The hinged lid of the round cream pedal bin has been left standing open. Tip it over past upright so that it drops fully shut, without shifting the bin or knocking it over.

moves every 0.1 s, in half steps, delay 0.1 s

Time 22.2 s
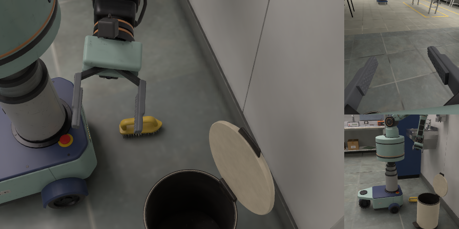C559 R475637325498522402404474496080e482530396

hold
R504504502503500498500
R512512507507502496500
R525526512517504489500
R542544520526508485500
R556556525534510479500
R561562529538510477460
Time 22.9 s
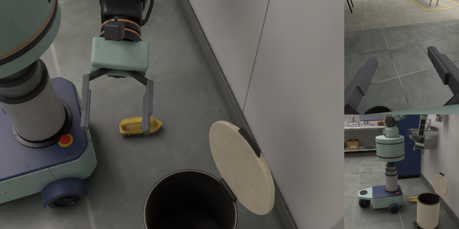C559 R479641327498529404402479496080e481529395

R562562531539510476460
R563562532541510475460
R564560531541510475460
R566560533541510475500e485502464
R566560533539510476500e486506461
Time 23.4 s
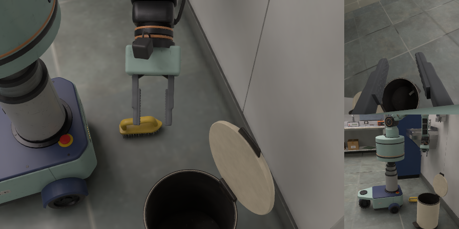C559 R492654333498555417400497501040e479528391

R567560535539510476500
R567560535539510476500
R567560535541510475500
R568558536541508475500
R568558536541508475500
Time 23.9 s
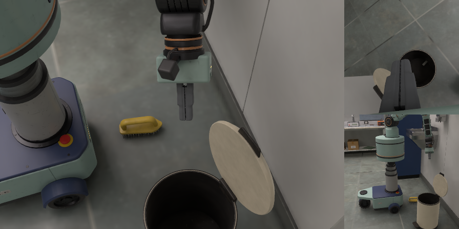C559 R506667341504576436401514510000e477531383

R566556537539510476500
R566556537539510476500
R568554536539510476500e490544449
R568554536541510475500
R569554535541510475500
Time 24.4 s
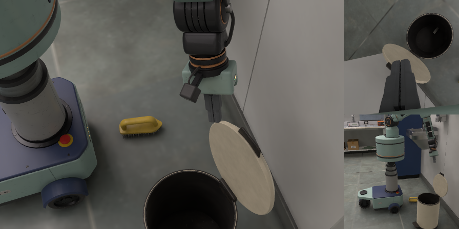C559 R521679348515590459406526523000e475538375

R569552535541510475500
R560544532533508478500
R546532525525506483500
R526520514517504489500
hold
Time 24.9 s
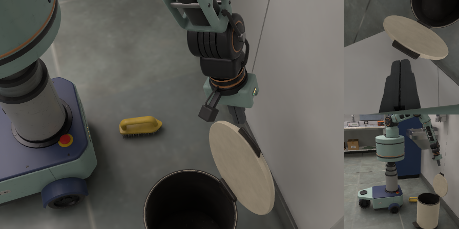C559 R534690355528594482413533537000e474549366

R504504502
hold
hold
hold
R509514503
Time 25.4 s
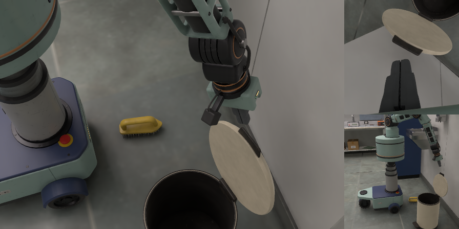C559 R536691356530594486414534539000e473551364

R524532508499500498500
R543556514
R553570518
R551574519
R543570514
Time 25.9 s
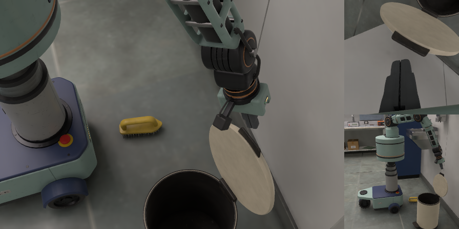C559 R543701358531594485415534539000e478559367

R528560510e516566513
R515550504e509554506
R497536495e498536494
R481522486
R460512476
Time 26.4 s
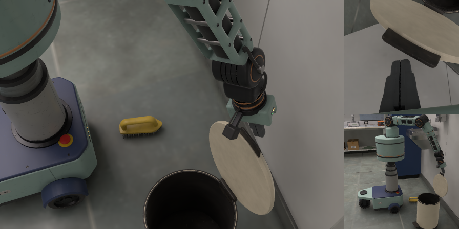C559 R547712360531594485415534539000e482573370

R446502466
R432500459
R422500451501500502500
R414504447
R411508447
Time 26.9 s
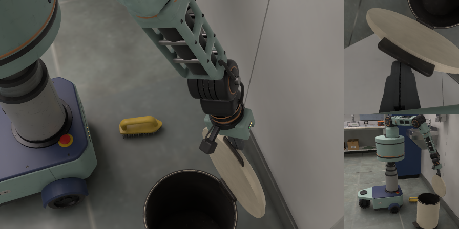C559 R534713352531594485415534539000e474572360

R412516448501500502500
R417520452
R432522459501500502500
R444522467
R467514479
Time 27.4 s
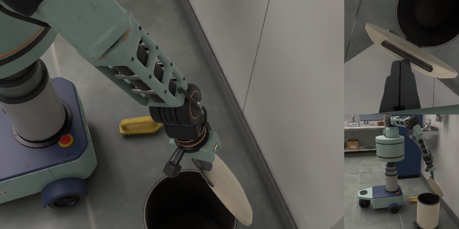C559 R517717341530594486414533539000e459574346

R483508492
hold
hold
hold
R496488501500500500540
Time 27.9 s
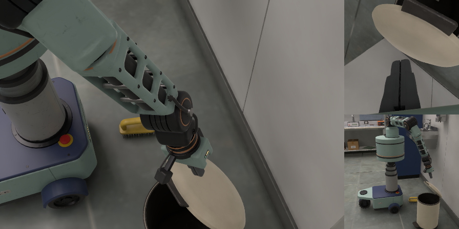C559 R514718340530594486414533539000e456576343

R488476503500500500540
R478452507500500500540
R468434514500500500540
R466418518500500500540
R462418518500500500540
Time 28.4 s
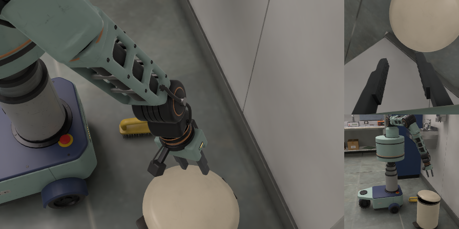C559 R510710341530594486414533539046e452570341

R470432516
R478452510
R487474506
R495488503
hold
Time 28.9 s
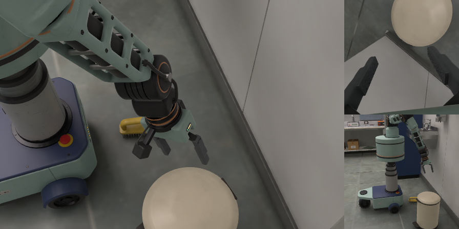C559 R505699344530594486414533539080e446558339

hold
hold
hold
hold
hold
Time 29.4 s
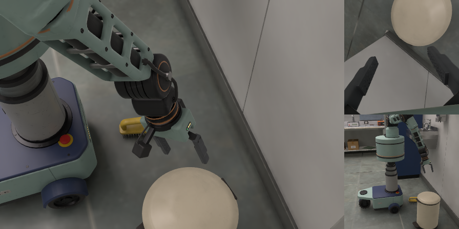C559 R505698344530594486414533539080e446557339

hold
hold
hold
